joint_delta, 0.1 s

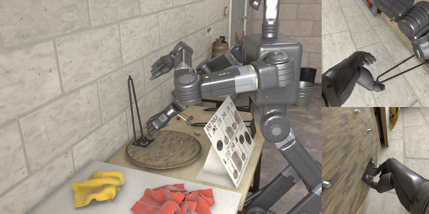R joints 51 42 -87 98 0 -43 21, 522 -164 64, 57 -35 -74, 52 85 0, 8, tips 15 30 124, 16 63 126, 6 43 74, -10 40 66, -21 39 59. L joints 81 6 -75 100 40 -66 -24, 492 -156 373, 82 1 -57, 10 98 16, 81, tips 15 2 124, 21 -95 125, 4 -94 125, -12 -95 122, -28 -96 107. Torso joints 331. Base. Camera 381 1360 818, 5 -93 -37, -100 -4 -4

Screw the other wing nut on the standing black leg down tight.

R495496501493494503503499t500499500i500500500m500500500r500500500l500500500 L500500500500500500500499t500500500i500499500m500501500r500500500l500500500 B500500500
